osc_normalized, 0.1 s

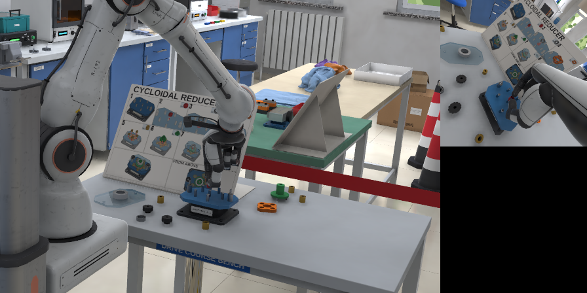R 546 -151 931, 0 1 -100, 85 53 0, 1, tips 24 49 155, 26 79 158, 9 64 90, -14 61 80, -31 59 73. Base. Camera -1169 -852 1565, 89 36 -27, 39 -92 7

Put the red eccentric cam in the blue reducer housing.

[0.004, -0.002, -0.008, 0.000, 0.000, 0.042, 1.00, 0.000, 0.000, 0.000, 0.000, 0.000, 0.000, 0.000, 0.000, 0.000, 0.000, 0.000, 0.000, 0.000, 0.000, 0.000, 0.000, 0.000, 0.000]
